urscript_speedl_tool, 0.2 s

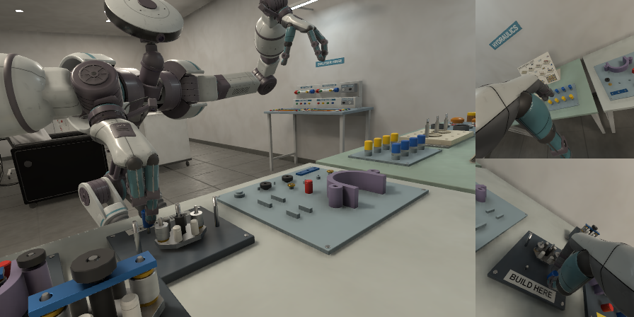R -177 191 466, 3 100 -3, 56 -4 -83, 3, tips 22 41 153, 24 73 155, 9 56 79. L 247 -106 1103, 0 100 0, -83 0 55, 119, tips 22 14 152, 30 -130 154, 6 -130 154. Camera 241, -2 23 97, 100 7 0

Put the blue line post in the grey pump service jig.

speedl(in_tool([-0.004, 0.000, 0.037, 0.00, 0.00, 0.00]), a=5) # right
rq_move(255) # right
set_thumb([0.000, 0.000, 0.000]) # right
set_index([0.000, 0.000, 0.000]) # right
set_middle([0.000, 0.000, 0.000]) # right
speedl(in_tool([0.000, 0.000, 0.000, 0.00, 0.00, 0.00]), a=5) # left
rq_move(0) # left
set_thumb([0.000, 0.000, 0.000]) # left
set_index([0.000, 0.000, 0.000]) # left
set_middle([0.000, 0.000, 0.000]) # left
